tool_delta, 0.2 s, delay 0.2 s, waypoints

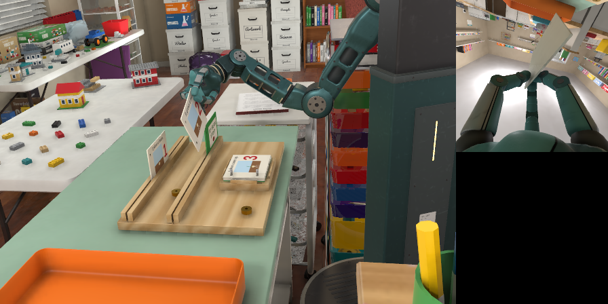R -114 341 1195, -21 4 -98, 94 -27 -21, 0, tips 0 -11 153, 6 3 151, -6 4 152. Base. Camera 1340, -3 39 92, 100 8 0

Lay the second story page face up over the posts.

R497522495505494534500t500514493i485492490m517491489 B500500500
